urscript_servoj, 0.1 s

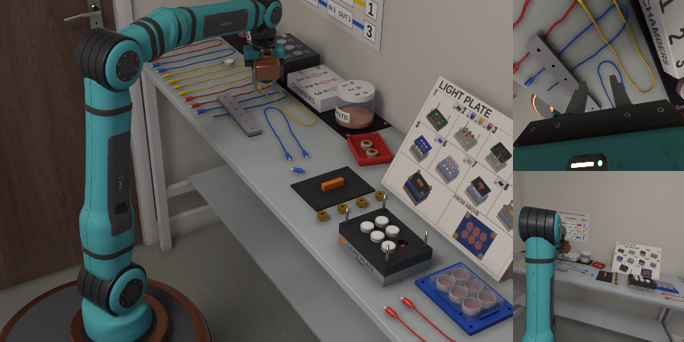R joints -30 4 98 0 78 137, 613 313 83, 0 -1 -100, 96 -29 0, 40. Base. Camera -117 -1504 1110, 30 77 -56, 93 -37 -2
servoj([-0.5176, 0.0704, 1.7109, -0.0058, 1.3622, 2.3850])
rq_move(161)
set_base([0.000, 0.000, 0.0000])

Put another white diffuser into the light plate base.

servoj([-0.6191, 0.1191, 1.6577, -0.0005, 1.3617, 2.3894])
set_base([0.000, 0.000, 0.0001])
